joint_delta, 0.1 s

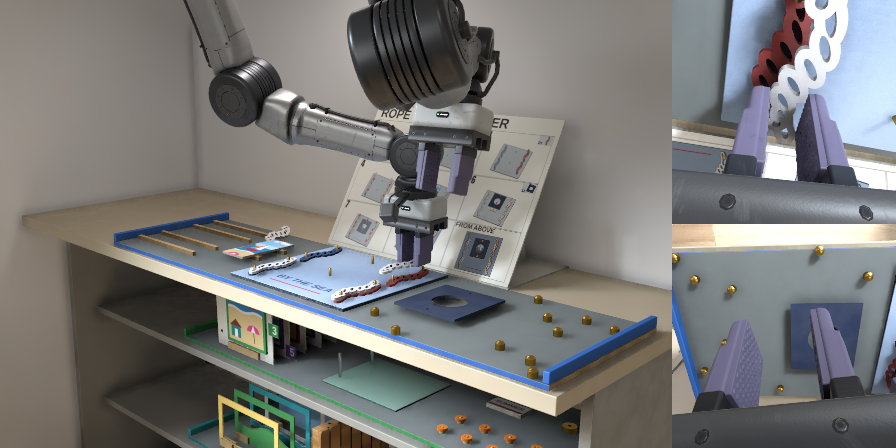R joints -39 33 -10 140 24 -107 22, 106 -283 217, -26 -5 -97, -17 99 0, 36. L joints 18 0 -73 74 17 -80 75, 284 -81 46, 0 1 -100, -11 99 1, 22. Torso joints 685. Base. Camera -747 -977 415, 67 71 -22, 72 -69 0

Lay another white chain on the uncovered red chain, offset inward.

L501493500488497509499478 B500500500
